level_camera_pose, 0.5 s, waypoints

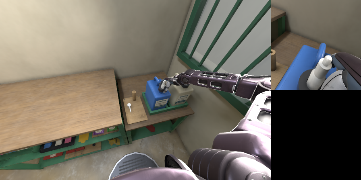R 193 475 433, -34 93 -13, -12 10 99, 58, tips 13 4 105, 20 75 105, 6 75 105, -8 34 54, -19 34 49. Base. Head -14 49. Camera 735, 0 75 66, 100 0 0
R548619358466593487488510599058t500500500i500500500m500500500r500500500l500500500 B500500500 E500500

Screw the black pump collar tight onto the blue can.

R548619359484593467422508563058r500500501
